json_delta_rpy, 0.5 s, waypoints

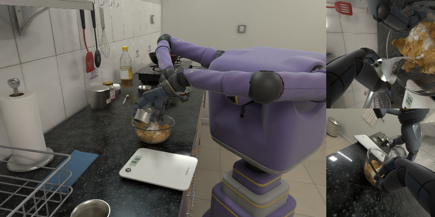R 471 -187 62, 18 12 -98, 77 60 21, 0, tips 17 33 105, 26 47 106, 7 47 106. L 585 -117 123, 65 27 -72, -39 92 -1, 59, tips 17 -4 106, 26 -78 107, 7 -78 107. Camera 956 592 462, -50 -79 -36, -84 54 0

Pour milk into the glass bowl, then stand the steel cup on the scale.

{"right": {"position": {"x": -0.1, "y": -0.1, "z": -1.5}, "rotation": {"roll": -0.1, "pitch": 0.2, "yaw": 0.3}, "thumb": {"thumb_x": 3.8, "thumb_y": 27.1, "thumb_z": -14.0}, "index": {"index_x": 0.0, "index_y": -19.9, "index_z": -12.8}, "middle": {"middle_x": 0.0, "middle_y": -10.5, "middle_z": -5.3}}, "left": {"position": {"x": -1.3, "y": -0.5, "z": 0.2}, "rotation": {"roll": 1.8, "pitch": -4.2, "yaw": 0.0}, "grip": 0.53, "thumb": {"thumb_x": 1.5, "thumb_y": -25.1, "thumb_z": -2.1}, "index": {"index_x": 0.0, "index_y": 18.0, "index_z": -2.0}, "middle": {"middle_x": 0.0, "middle_y": 10.2, "middle_z": -0.8}}}
